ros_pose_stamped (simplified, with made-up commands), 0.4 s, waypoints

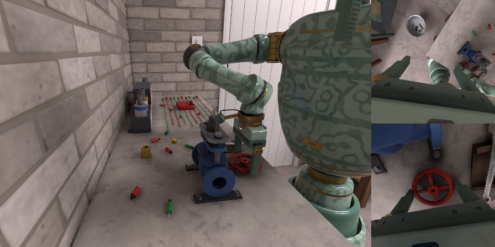R 371 -69 26, 0 -1 -100, -34 -94 1, 99. L 513 231 356, 0 0 -100, 0 -100 0, 110. Base. Camera 771 288 334, -45 -82 -35, -88 48 0
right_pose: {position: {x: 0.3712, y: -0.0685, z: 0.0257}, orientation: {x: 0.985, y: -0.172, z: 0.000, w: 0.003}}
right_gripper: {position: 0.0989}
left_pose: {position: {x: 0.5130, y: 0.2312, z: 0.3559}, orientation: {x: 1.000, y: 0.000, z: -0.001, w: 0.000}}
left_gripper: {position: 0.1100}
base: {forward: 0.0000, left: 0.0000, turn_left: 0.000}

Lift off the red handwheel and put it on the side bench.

right_pose: {position: {x: 0.3705, y: -0.0685, z: 0.0099}, orientation: {x: 0.985, y: -0.172, z: 0.002, w: 0.002}}
right_gripper: {position: 0.0880}
left_pose: {position: {x: 0.5130, y: 0.2312, z: 0.3559}, orientation: {x: 1.000, y: 0.000, z: 0.000, w: 0.000}}
